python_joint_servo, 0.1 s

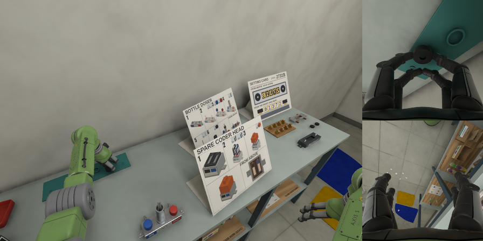R joints 40 -17 89 40 123 145 27, 403 -466 969, 0 0 -100, 57 82 0, 126, tips 18 -74 147, 18 74 147, -18 74 147, -18 -74 147. L joints 24 41 21 32 42 -101 -105, 676 410 896, 24 -10 -97, 38 93 0, 33, tips 18 24 146, 18 -25 146, -18 -7 141, -18 6 141. Torso joints 740. Base. Head 4 36. Camera 122 7 1602, 80 6 -59, 7 -100 0
right.servo_j([0.701, -0.303, 1.546, 0.696, 2.140, 2.524, 0.476])
right.gripper.move(0.126)
right.move_thumb(0.018, -0.074, 0.147)
right.move_index(0.018, 0.074, 0.147)
right.move_middle(-0.018, 0.074, 0.147)
right.move_ring(-0.018, -0.074, 0.147)
left.servo_j([0.419, 0.720, 0.372, 0.555, 0.735, -1.763, -1.834])
left.gripper.move(0.033)
left.move_thumb(0.018, 0.024, 0.146)
left.move_index(0.018, -0.025, 0.146)
left.move_middle(-0.018, -0.007, 0.141)
left.move_ring(-0.018, 0.006, 0.141)
torso.move(0.740)
base.move(0.000, 0.000, 0.000)
head.move(0.069, 0.629)

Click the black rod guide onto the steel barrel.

right.servo_j([0.702, -0.305, 1.548, 0.697, 2.141, 2.525, 0.474])
left.servo_j([0.396, 0.546, 0.586, 0.656, 0.820, -1.948, -1.697])
left.gripper.move(0.018)
left.move_thumb(0.018, 0.009, 0.141)
left.move_index(0.018, -0.003, 0.139)
left.move_middle(-0.018, -0.004, 0.140)
left.move_ring(-0.018, 0.005, 0.141)
